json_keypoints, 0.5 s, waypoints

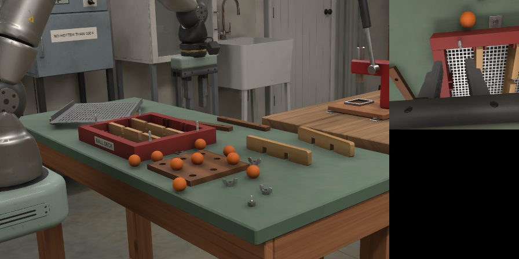R 536 21 106, 0 0 -100, -100 0 0, 30. Base. Camera -273 -1049 369, 58 78 -24, 79 -61 -5
{"arm": {"points": [536.2, 20.8, 226.2, 561.5, 21.0, 106.3, 511.2, 21.1, 106.2]}, "base": [0.0, 0.0, 0.000]}

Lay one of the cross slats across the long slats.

{"arm": {"points": [595.9, -140.6, 237.9, 621.2, -140.6, 117.9, 570.9, -140.1, 117.9]}, "base": [0.0, -0.5, 0.000]}
